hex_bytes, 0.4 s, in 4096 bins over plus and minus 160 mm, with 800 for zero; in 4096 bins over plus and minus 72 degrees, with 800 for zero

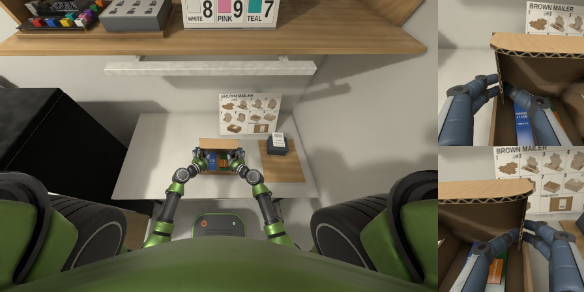R 85 762 410, -6 41 91, 100 -2 8, 1, tips 0 9 140, 12 28 146, -12 25 145. L -88 761 413, 9 41 91, 99 2 -11, 0, tips 0 -8 141, 12 -27 146, -12 -25 146. Base. Head 0 60. Camera 925, 0 87 50, 100 0 0

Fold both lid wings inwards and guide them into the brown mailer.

6907E37887E39137E0FFF80080080080080080080080E80068E82478482591982BFFF8007F47F6800800800800800800800800800800800
